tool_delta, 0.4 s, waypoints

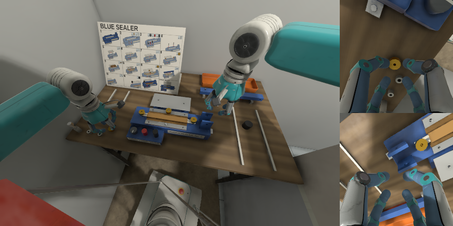R 169 312 245, 3 100 1, -9 0 100, 34, tips 0 -24 123, 24 0 123, 0 23 123, -23 0 123. L -253 408 225, -1 100 -1, 87 0 -50, 33, tips 0 23 123, 24 0 123, 0 -23 123, -23 0 123. Base. Head 20 55. Camera 456, 0 82 57, 100 0 0

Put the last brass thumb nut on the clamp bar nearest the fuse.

R500500500500500500499t500501500i500500500m500499500r500500500 L501496538500499500501t500500499i500500500m500500500r500500500 B500500500
